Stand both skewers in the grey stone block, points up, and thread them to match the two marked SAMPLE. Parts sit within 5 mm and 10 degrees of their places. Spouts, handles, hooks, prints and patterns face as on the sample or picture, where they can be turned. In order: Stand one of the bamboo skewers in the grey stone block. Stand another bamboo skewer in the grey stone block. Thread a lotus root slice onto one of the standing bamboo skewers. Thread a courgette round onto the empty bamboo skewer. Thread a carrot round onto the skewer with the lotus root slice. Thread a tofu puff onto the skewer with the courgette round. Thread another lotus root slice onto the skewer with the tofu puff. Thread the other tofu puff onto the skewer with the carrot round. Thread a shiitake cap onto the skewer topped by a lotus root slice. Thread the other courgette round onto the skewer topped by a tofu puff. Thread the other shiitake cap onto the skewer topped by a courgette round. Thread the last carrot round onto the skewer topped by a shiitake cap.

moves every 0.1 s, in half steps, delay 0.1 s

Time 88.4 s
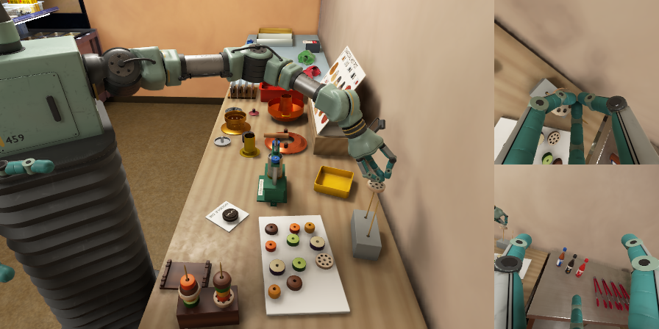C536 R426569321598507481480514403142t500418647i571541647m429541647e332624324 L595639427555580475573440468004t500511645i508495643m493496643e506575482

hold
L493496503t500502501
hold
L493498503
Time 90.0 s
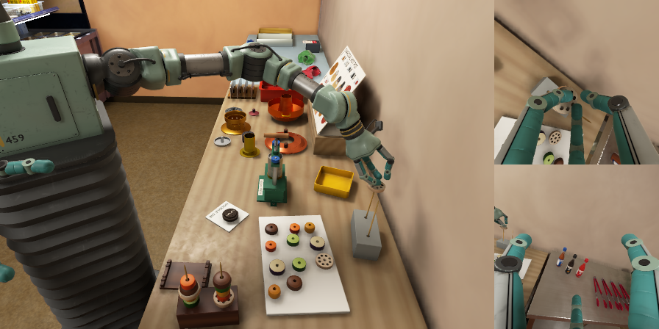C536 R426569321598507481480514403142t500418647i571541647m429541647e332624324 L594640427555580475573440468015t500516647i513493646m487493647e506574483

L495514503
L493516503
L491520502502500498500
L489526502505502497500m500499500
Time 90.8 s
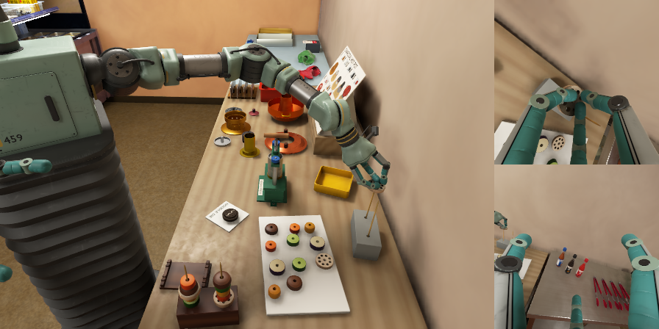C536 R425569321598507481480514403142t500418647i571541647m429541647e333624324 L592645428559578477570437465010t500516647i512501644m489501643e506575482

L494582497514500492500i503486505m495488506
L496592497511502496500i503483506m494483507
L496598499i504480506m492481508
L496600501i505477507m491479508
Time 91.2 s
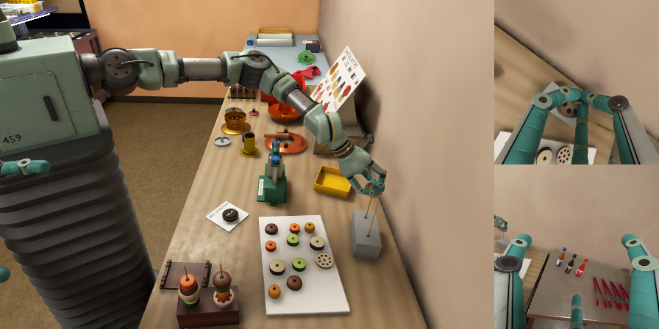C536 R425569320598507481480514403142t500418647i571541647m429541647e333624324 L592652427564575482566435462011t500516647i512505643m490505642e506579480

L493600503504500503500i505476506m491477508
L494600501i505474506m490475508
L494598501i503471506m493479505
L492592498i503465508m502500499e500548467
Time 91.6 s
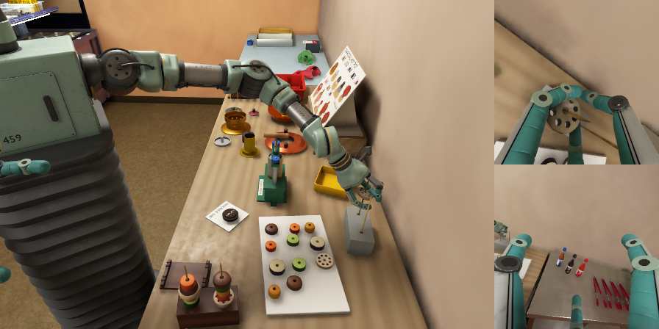C536 R425569320598507481480514403142t500418647i571541647m429541647e333624324 L592662428565575484565435460023t500516647i516509643m481484650e507585477

L493580495i500471504m505509497
L502536500i498504499m506512497
L494520501i496513497m504508497
L490518500i493510497
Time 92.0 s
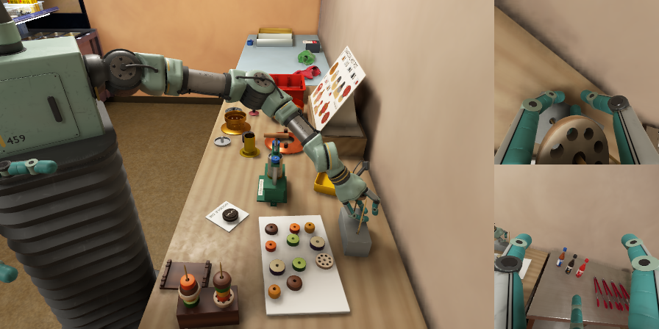C536 R427569321598507481480514403142t500418647i571541647m429541647e333624324 L592674427563576484566437460023t500516647i517482649m485490648e507591473

L494514501i496509497
L498512502i499505499
Li501503500
L500510502m498497502
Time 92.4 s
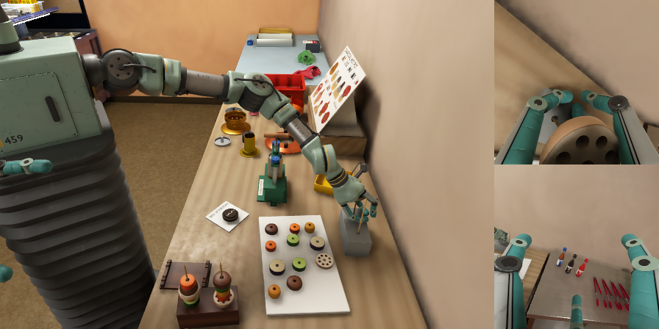C536 R426569321598507481480514403142t500418647i571541647m429541647e333624324 L592676427563576483566436461013t500516647i513492646m488495645e506593472

L498510502m498496502
Lt500499500m497495503
Lm496494504
Lm496493504
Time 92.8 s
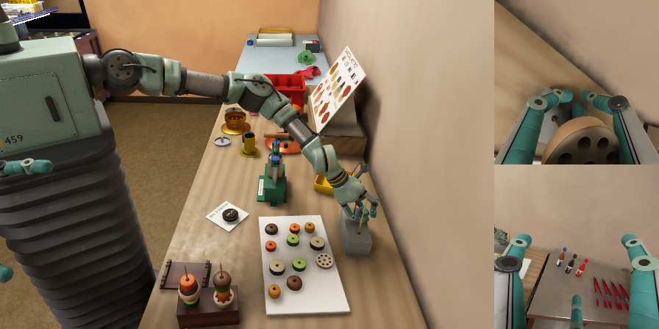C536 R426569320598507481480514403142t500418647i571541647m429541647e333624324 L592676427563576483567437461013t500516647i513492647m489496645e506593472

Lm495492504
Lm494491504
Lm494490504
Lt500500499m493489504
Lm492488505
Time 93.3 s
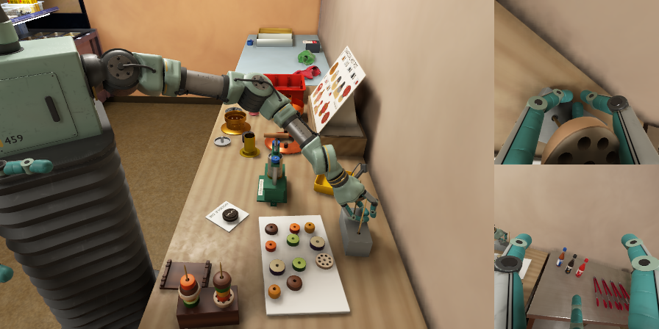C536 R426569320598507481480514403142t500418647i571541647m429541647e333624324 L592676427563576483567437461012t500515647i513492647m489496645e506593472

L498510502m492488505
L496504501t500508500i507496500m484483504
L491496502t500519500i514492500m474477503
L489488502t500530499i521488500m463470500
L485484501t500528499i522487500m456466498
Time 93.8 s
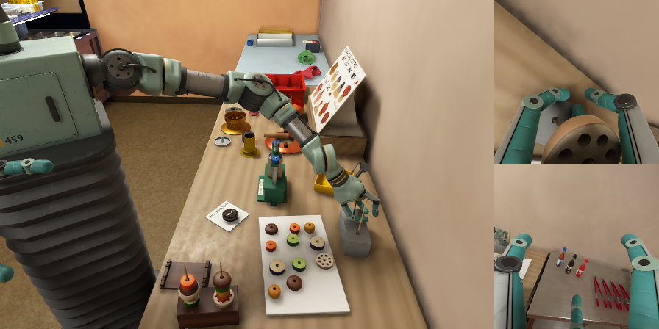C536 R426569321598507481480514403142t500418647i571541647m429541647e333624324 L592675427563576483566436461031t500527646i521488647m482492644e506593473

L486484499t500515500m458467496
L484486499t500503501m464470495
L486486499m471474496
L486484499
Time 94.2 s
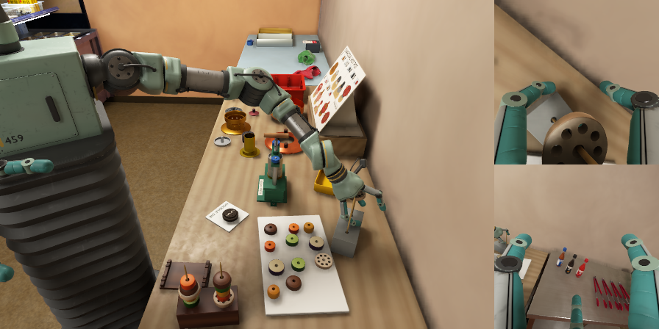C536 R426569321598507481480514403142t500418647i571541647m429541647e333624324 L591671427564575483566436461081t500547646i539477647m454474643e506590475

L485480501m483482498
L487478502m489486499
L489474502m495491501
L491472504m502497502
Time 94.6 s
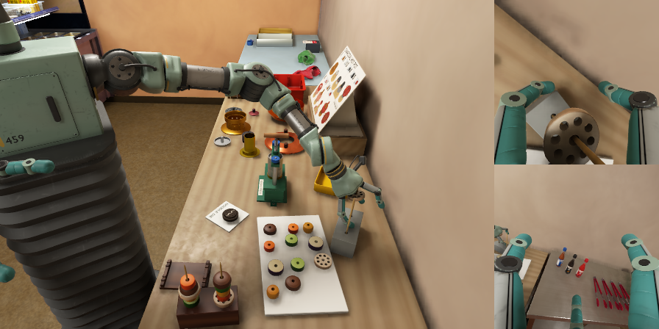C536 R426569321598507481480514403142t500418647i571541647m429541647e333624324 L589669427563576483566436461093t500546647i540477647m441461643e506587477

L495466505m508501504
L495464507m516514504
L495466507m517516503
L497466507m513515501
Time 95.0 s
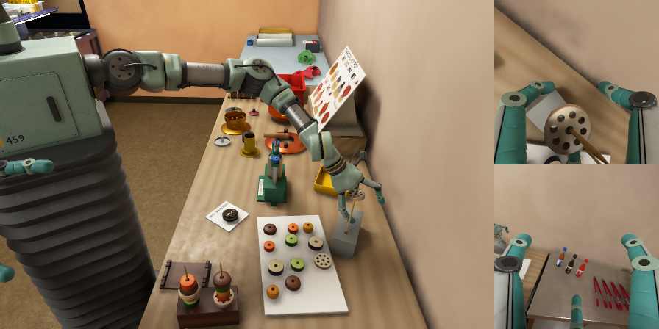C536 R426569321598507481480514403142t500418647i571541647m429541647e333624324 L589664428563576483566436461086t500546647i540477647m450465647e506584479

L497470506
L497474506
L495476505
L495478505
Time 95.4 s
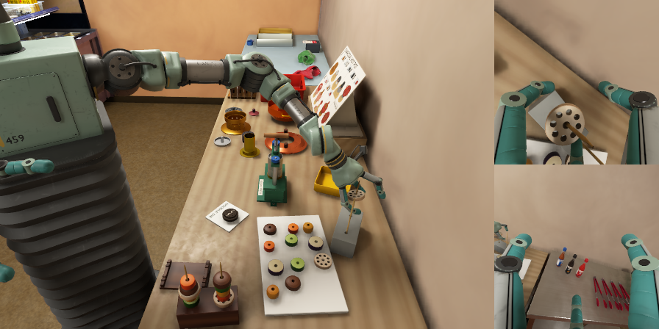C536 R426569321598507481480514403142t500418647i571541647m429541647e332624324 L589660429563576483566436460077t500546647i540477647m459476647e506581481

L495478503
L495480503
L496478501
L493476503
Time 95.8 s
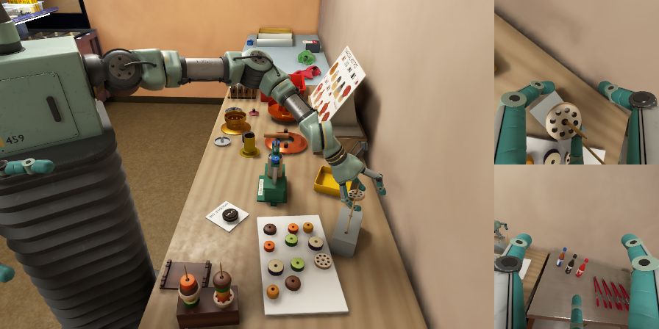C536 R426569321598507481480514403142t500418647i571541647m429541647e333624324 L588658429563576483566436460077t500546647i540477647m459477647e506579482

L492474500
L491476502
L489478502
L489480502
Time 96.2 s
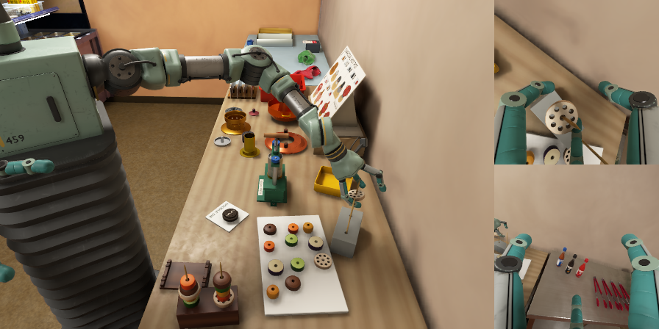C536 R426569321598507481480514403142t500418647i571541647m429541647e333624324 L588654429563576483566436460077t500546647i540477647m459477647e506577483

L487482504
L487482504
L487486506
hold
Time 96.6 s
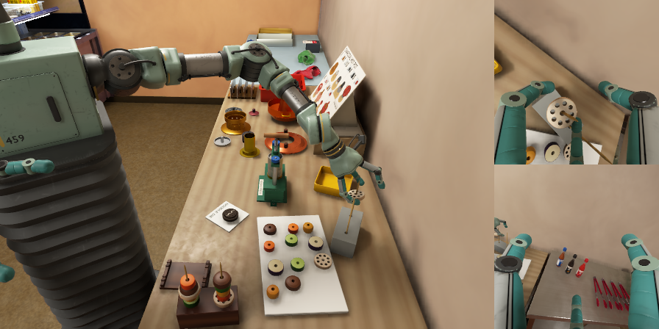C536 R426569321598507481480514403142t500418647i571541647m429541647e333624324 L586652430563576483566436460077t500546647i540477647m459477647e505574484

hold
hold
hold
L498490500
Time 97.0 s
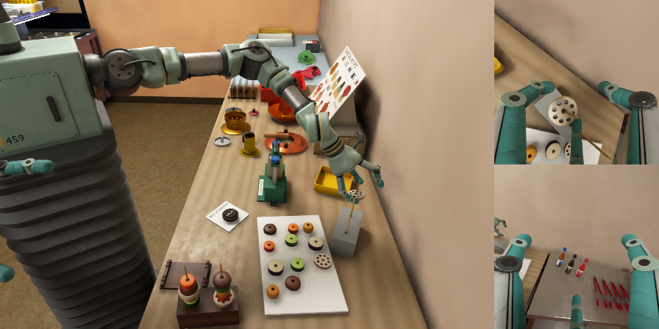C536 R426569321598507481480514403142t500418647i571541647m429541647e333624324 L586651430563576483566436460077t500546647i540477647m459477647e505573485

L498486502
L498480502
L496480501t500496500i496502500m504502500
L494486501t500488500i490506500m511506500
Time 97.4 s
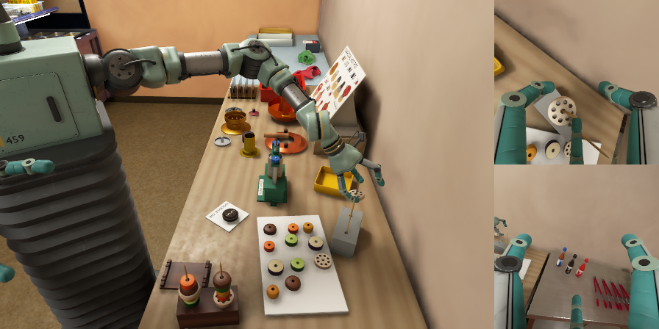C536 R426569321598507481480514403142t500418647i571541647m429541647e333624324 L586650430563576483566436460077t500546647i540477647m459477647e505573485

Lt500488500i490506500
L492496500t500487500i490506500m511506500
L492498500t500487500i489506500m511507500
L491500502t500487500i489506500m511507500
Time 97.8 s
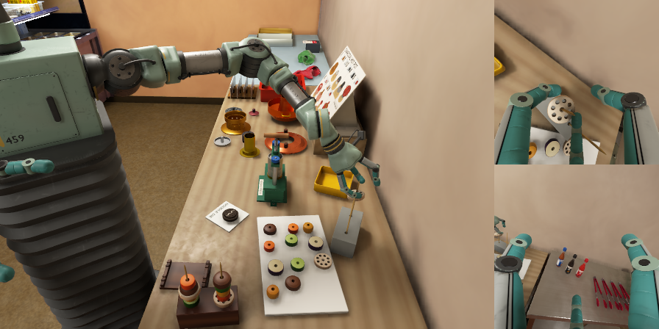C536 R426569321598507481480514403142t500418647i571541647m429541647e333624324 L585649430563576483566436461051t500532647i529483647m471483647e505572486

L491500502t500487500i489506500m512507500
L491500502t500494500i489507500m511506500
L492498500t500494499i495503499m506503499
L492498500i495503499m505502499
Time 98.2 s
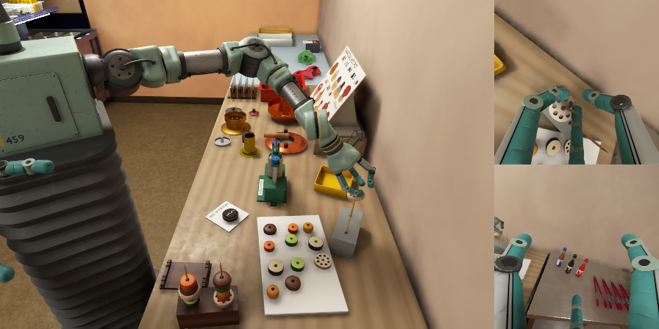C536 R426569321598507481480514403142t500418647i571541647m429541647e333624324 L585650430563576483566436460022t500519647i517490647m483491647e505572486

L491498502t500493498i494503497m507504497
L491498502t500499500i498501500m501501500
L491500502t500495498i493504497m508505496
L492500500t500502501i501500501m498499501
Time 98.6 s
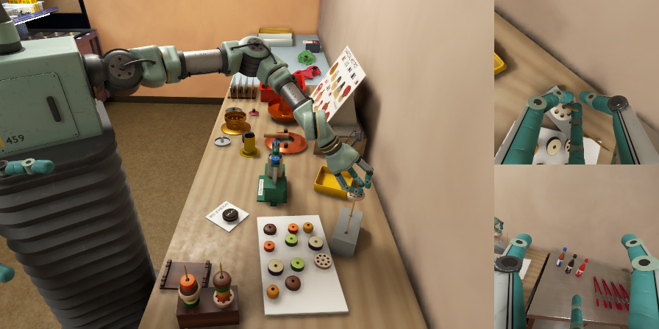C536 R426569321598507481480514403142t500418647i571541647m429541647e333624324 L584650430563576483566436460012t500514646i512493645m488493646e504571486

L490500500
hold
L491498502i502499501
L491498502
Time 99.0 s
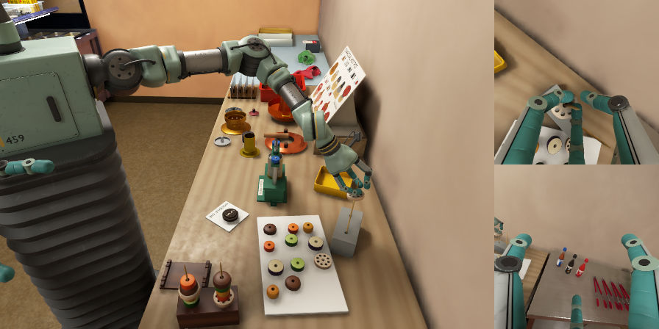C536 R426569321598507481480514403142t500418647i571541647m429541647e333624324 L583650430563576483566436460014t500515646i513493646m487493646e504571487

L491500502
L491500502
L491500502
L492500500
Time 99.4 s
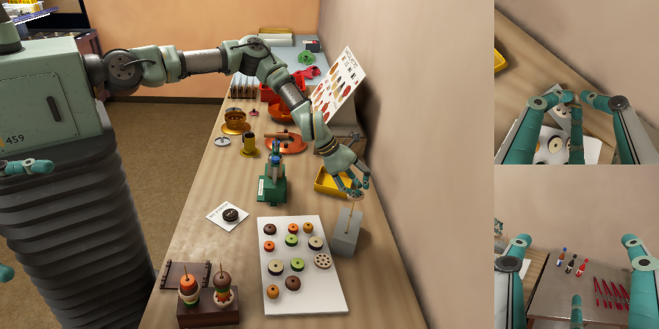C536 R426569321598507481480514403142t500418647i571541647m429541647e333624324 L582651430563576483566436460015t500515646i513493646m487493646e504571487

L492500500
L492498500
hold
hold
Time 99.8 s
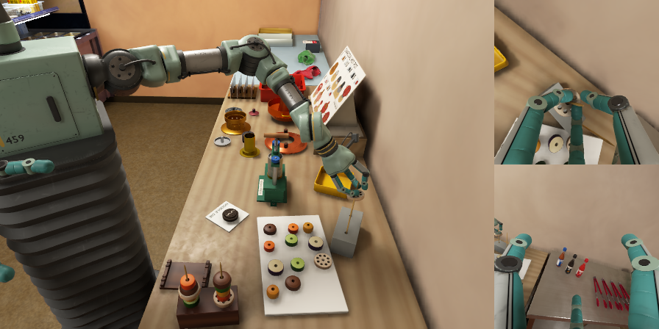C536 R426569321598507481480514403142t500418647i571541647m429541647e333624324 L581651430563576483566436461015t500515646i513493646m487493646e504571487

hold
L496502499
L496508499
L496514499
L496516499
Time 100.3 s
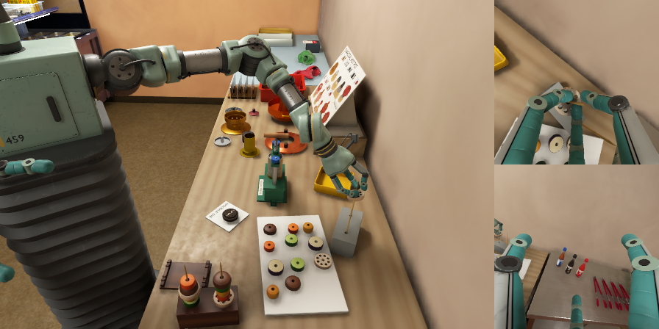C536 R426569321598507481480514403142t500418647i571541647m429541647e333624324 L581652430563576483566436460015t500515646i513493646m487493646e504571487

L496516499
L496516499
L498518502m498496502
L498522502500498500500
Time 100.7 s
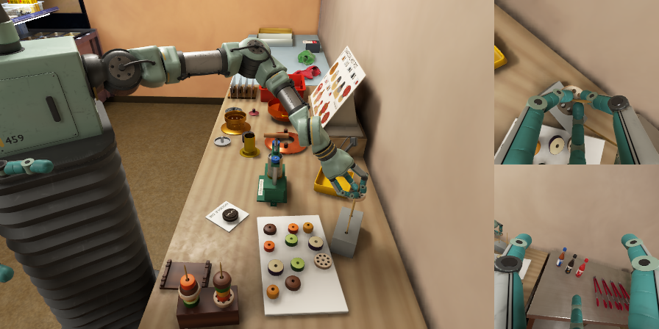C536 R426569321598507481480514403142t500418647i571541647m429541647e333624324 L581654430563576483566436461012t500515646i513494646m489497644e505572486

L498526500i500498501m496493503
L498528500500496502500i500496501m495491504
Lt500499500m494489505
L498520500i502493503m493488506
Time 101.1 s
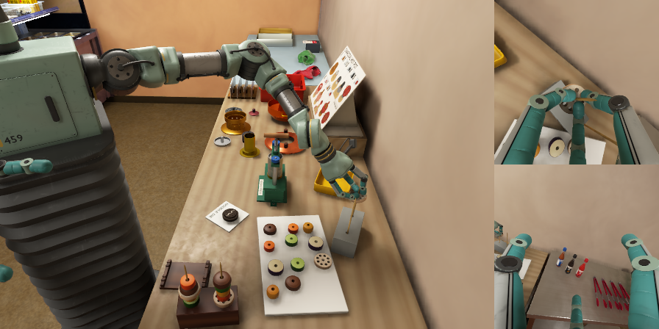C536 R426569321598507481480514403142t500418647i571541647m429541647e333624324 L581656430564575484566436462010t500517647i512498645m491498643e505574485

Li502492503m491487506
Li503491504m490485507
Lt500498499i503490504m489484507
Li503489504m488483507
